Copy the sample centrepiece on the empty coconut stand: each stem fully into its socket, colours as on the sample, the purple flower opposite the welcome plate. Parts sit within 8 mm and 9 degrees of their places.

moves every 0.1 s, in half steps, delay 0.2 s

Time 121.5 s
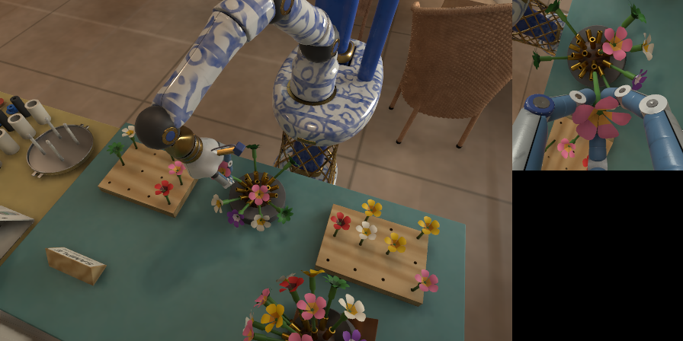C553 R477662365539588527455544423008t500489644i511506645m489506645e500576407

R510536514t500503499i489498495m513496493
R507516505
hold
hold
hold
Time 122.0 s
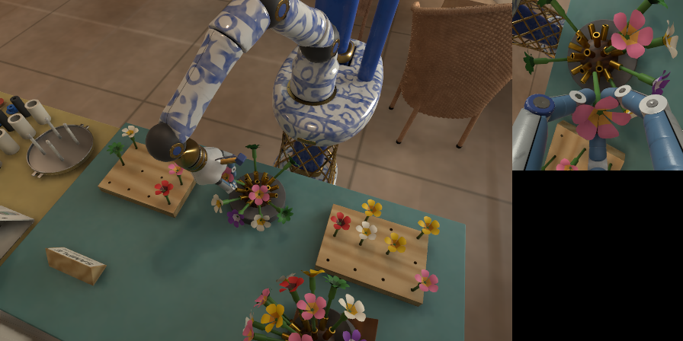C553 R478671369540587529453546424008t500489645i511506645m489506645e499577406

R504502501495502503500
R506504501491504504500i488498495
R507504503489504504500
R506504503489502502500
R506508503494502501500m512497494
R506512503
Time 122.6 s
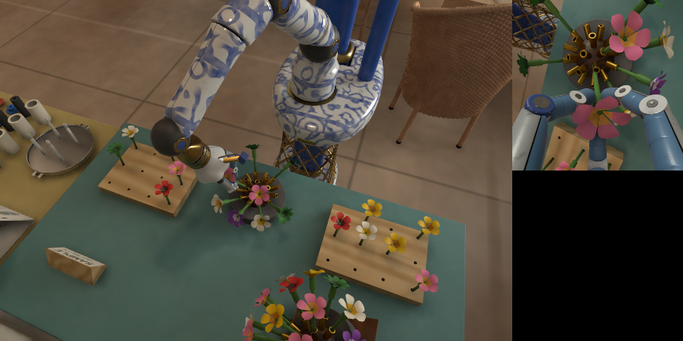C553 R480672369538590522451540423008t500489645i511507645m489506645e501573409

R503516505m513497494
R503516505
R501514504
R503514505m513496493
R507518507t500502499
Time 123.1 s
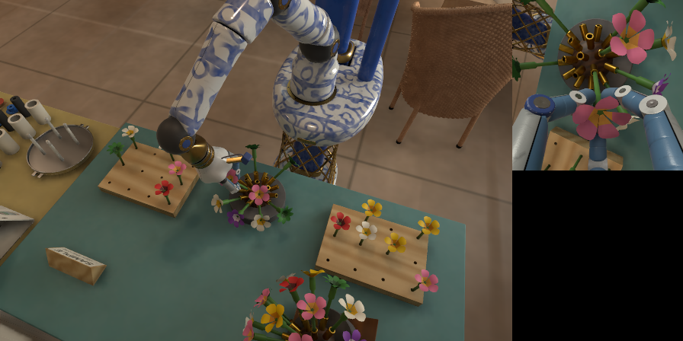C553 R481676370538590520450538422009t500489644i511507645m489507645e501573409

R513520509
R511520506
R509518506
hold
R502502500i488498494
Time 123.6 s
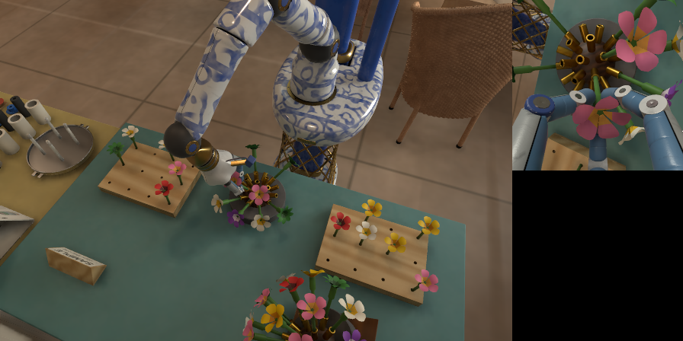C553 R483681372538590520450538422009t500489645i511507645m489507645e501574409

Rm512497494
hold
R500502500i491498496m509498496
R495504495t500501500i497499499m503499499
R491506492t500499500i501500500m499500500
R493504493t500498500i501501500m499501500
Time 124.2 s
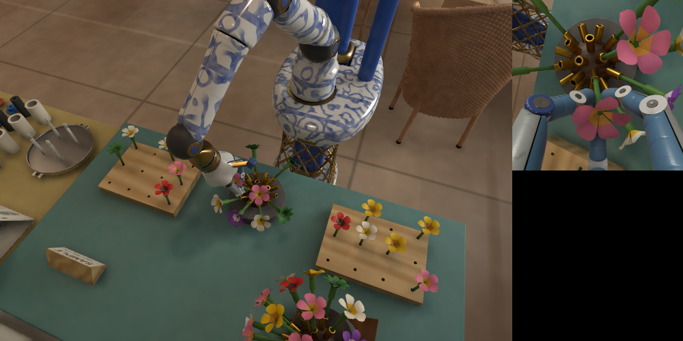C553 R483682371538590520450538422009t500489645i511507645m489507645e500574408

R496502497t500498500i502501500m499501500
R498500500498500502500t500499500i502502500m498502500
Rt500495500i505503500m495503500
Rt500486501i511506501m489506501
Rt500479500i516508501m485508501
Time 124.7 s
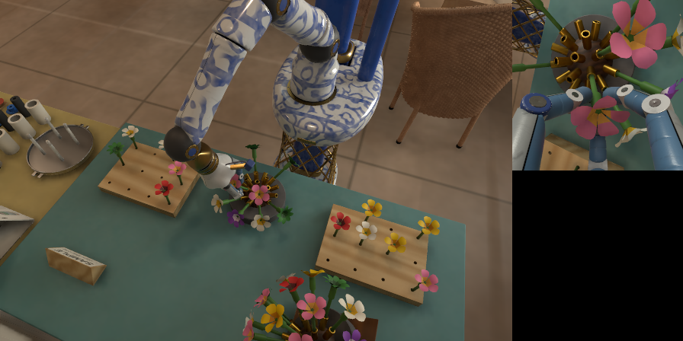C553 R482682371537591520450538422016t500484645i514509645m487508645e500575408

R500500500t500483501i515508501m485508501
hold
Ri505503501
Rm497502500
hold
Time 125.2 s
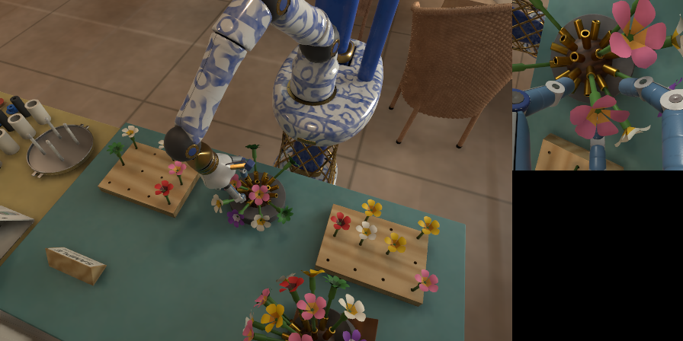C553 R482682370537591520450538422056t500463646i531518646m470518646e500575408

hold
R494484497t500498500i502501500m498501500
R485464493
R476438487
R475418481500498500500
R499410473497496504500
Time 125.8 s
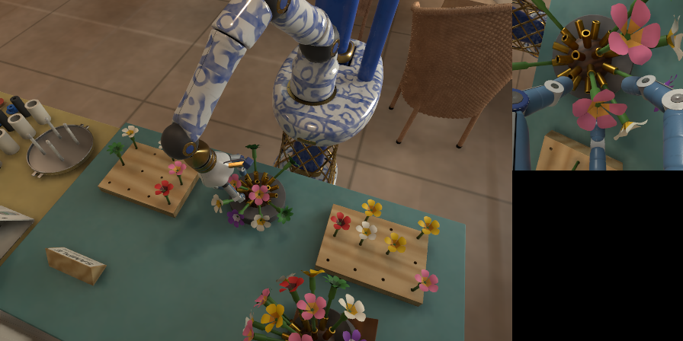C553 R480677369537591520450538422061t500461646i533519647m467519646e500574409

R528416469493494507500
R563436467490492510500
R587456470490490512500
R599476470490488512500
R603490473490488512500
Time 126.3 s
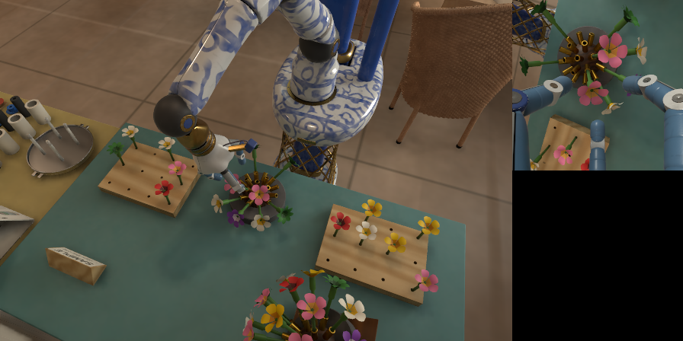C553 R486657361530594516452530418062t500461646i534519647m467519646e511564414

R602502477490488512500
R604508479490490512500
R604516479490490512500
R602522479490490512500
R599530480490490512500
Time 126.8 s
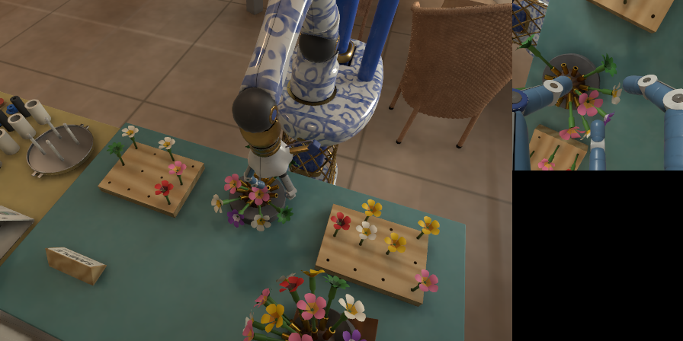C553 R514657355517598509458516411062t500461646i534519647m467519646e526557418

R597538482491490513500
R592548485491490513500
R586556486492490511500
R572566487494492509500
R555570490495494505500
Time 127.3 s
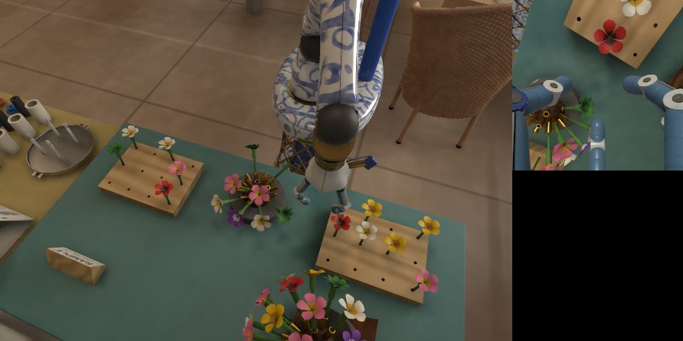C553 R539667349504600503466504406062t500461646i534519647m467519646e537558414

R531558496
R512538500498500502500
R502520500
hold
hold
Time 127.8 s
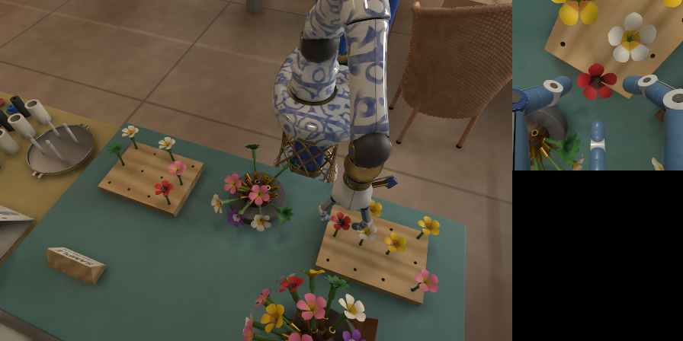C553 R549682348500600500469500405062t500461646i534519647m467519646e541563407

hold
R501512504
R503528507
R503538505
R502540502t500503500i497498500m502499500
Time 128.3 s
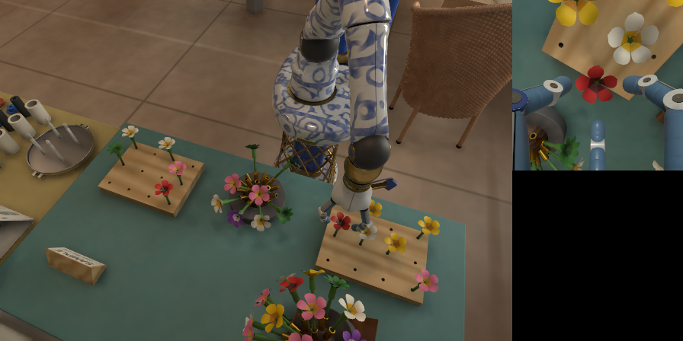C553 R549684348500600500469500405062t500461646i534519647m467519646e541564406

R500536500t500508500i492496500m507496500
R500530500t500512500i489494500m510494500
R500524500t500512500i489494500m510494500
R500516500t500512500i489493500m510494500
R500510500t500512500i489493500m510494500
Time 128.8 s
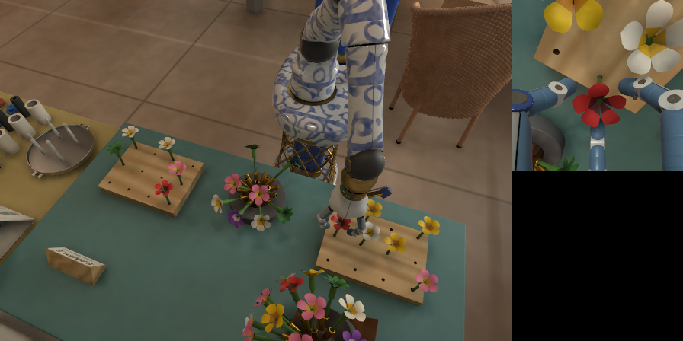C553 R550693349500600500469500405044t500471647i526515647m473515647e542568401

R500506500t500512500i489494500m510494500
Rt500505500i494497499m509495500
Rt500505500i496498499m505497500
R500500500t500501499m501499499
Rt500505498i493496497m505497497
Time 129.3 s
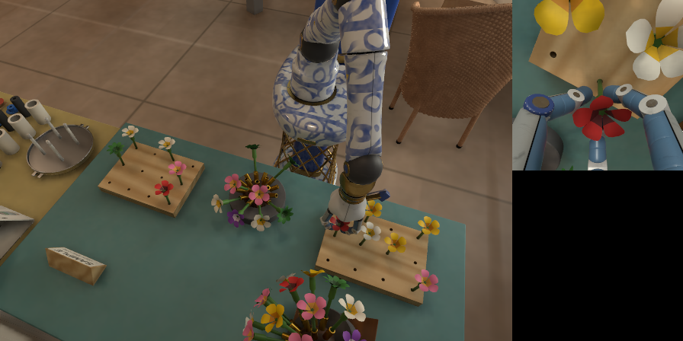C553 R550696349500600500469500405015t500485647i513507647m486508647e542569400

Rt500507496i488493494m510495494
Rt500509496i486492492m513494493
Rt500506497i489494494m511495494
Rt500504498
Rt500503499m511496495
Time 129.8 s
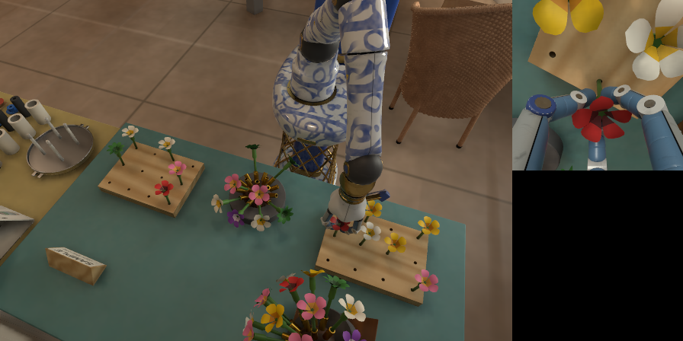C553 R550696349500600500469500405009t500490645i511506646m487507646e542569400

Ri489495494
hold
R500498502
R500486502
R500470502
R500446502
R497422504502500500500
R486408512505498507500i488496495m512498495
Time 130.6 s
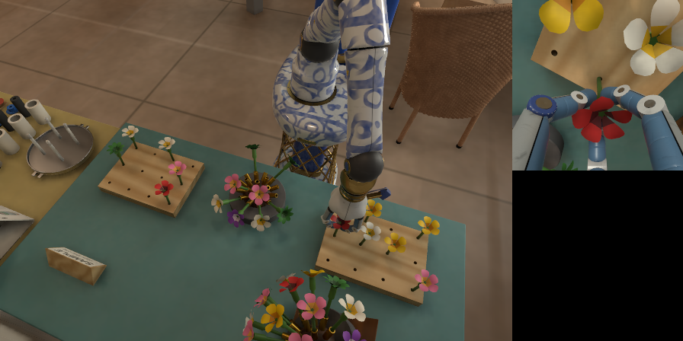C553 R550691349500600499469499405009t500490645i511506646m487507646e542566404

R472406519508498514500t500504498i487496494m513498494
R458414529510498520500i486496493m513497494
R448424537512498525500
R439442543515498527500m514497493
R432462548517498530500
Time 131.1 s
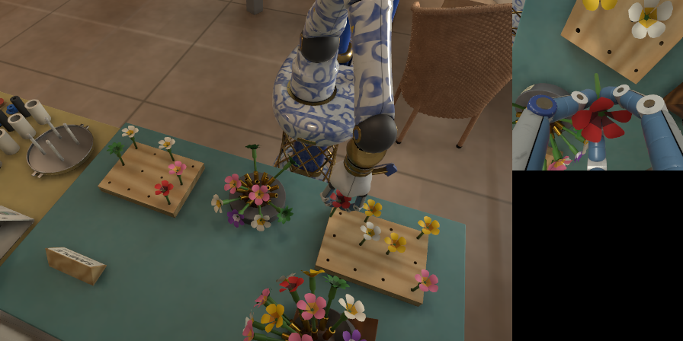C553 R542668354489599504471501404008t500490645i511505646m487506646e542556418

R428486549516498532500i487497494m513498494
R426506549516498532500
R429530543515498527500
R436546539512498523500
R454544528507498516500t500503499
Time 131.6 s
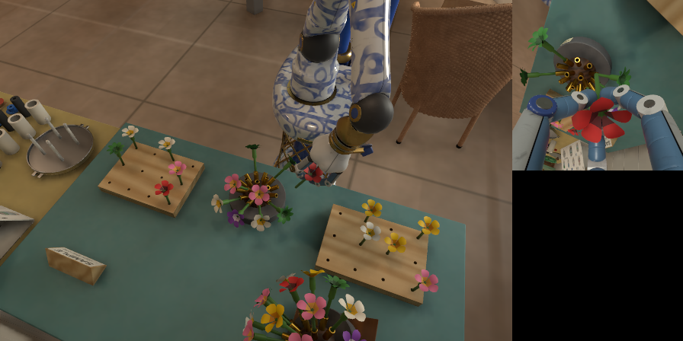C553 R523663367464592517472507404008t500490645i511505646m488506645e543555420

R475532516m514498494
R489518506
hold
Ri486497493
hold
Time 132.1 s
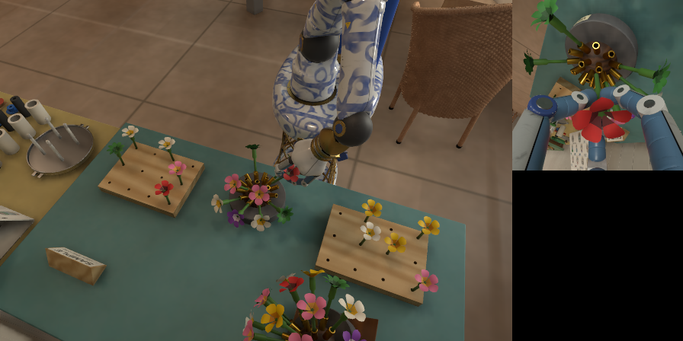C553 R515671372456588520473509404008t500490645i511505646m488506646e543557416

R500500500
R499504504496498499500
R499508506492496499500t500502499
R499508508490496500500
R497510506492496500500
R495512505m514498493
